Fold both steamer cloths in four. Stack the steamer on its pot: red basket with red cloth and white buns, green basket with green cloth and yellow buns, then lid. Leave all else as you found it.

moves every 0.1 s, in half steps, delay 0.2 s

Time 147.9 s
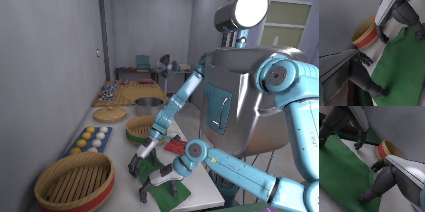C522 R489622376496600497426495433083t515496624i521595625m504594625e526581465 L505622345495600500599505516086t515507624i521406626m504405626e590575305

R495500496 L494500498
R496500494 L493500497501500498500
R496500494 L492500499
R495500496501500498500 L492500499
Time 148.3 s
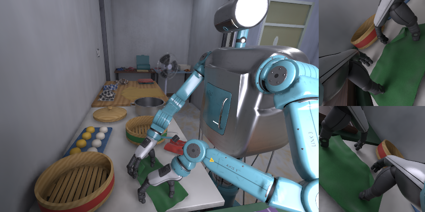C522 R488622375497600497426496433080t515499624i521594625m504594625e526580464 L503622345496600500599504516080t515501624i521406626m504405626e589575306

R495500496 L494500499
R495500496 L494500499
R495500496 L494500499
R493500495 L494500499
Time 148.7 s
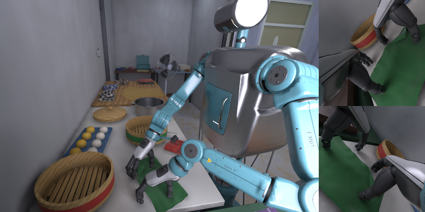C522 R487622374498600497426497433080t515499624i521594625m504594625e525579462 L502622345496600500599504516080t515500624i521406626m504405626e588575306

R493500495502500501500 L494500499498500499500
R495500496 L494500499
R497500497 L494500499501500498500
R497500497 L496500498
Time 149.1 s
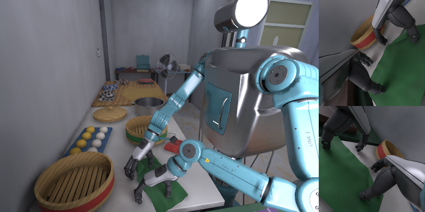C522 R486622373498600498426497433080t515499624i521594625m504594625e525579461 L501622345497600499599503516080t515500624i521406626m504405626e587575306

L498500499500500500500
R500500500
hold
hold
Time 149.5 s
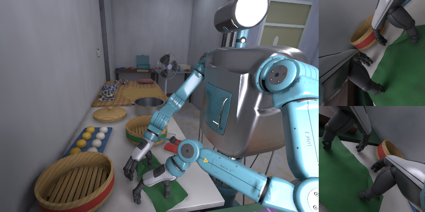C522 R486622372498600498426497433080t515499624i521594625m504594625e525578460 L500622344497600500599503516080t515500624i521406626m504405626e586575306

R500484500t500506500i500494500m500494500 L500484500500502500500t500493500i500505500m500505500
R502468501500502500500t500511500i500488500m500489500e488492503 L500470500501504498500t500488500i500510500m500511500
R502466501t500512500i500488500m500488500 L499466502501506498500t500487500i500511500m500512500
R501478503497504501500t500511500i500488500m500488500 L498472504501506498500t500488500i500511500m500512500
R501488503497504501500t500511500i500488500m500488500 L499478502501508498500t500489500i500511500m500512500
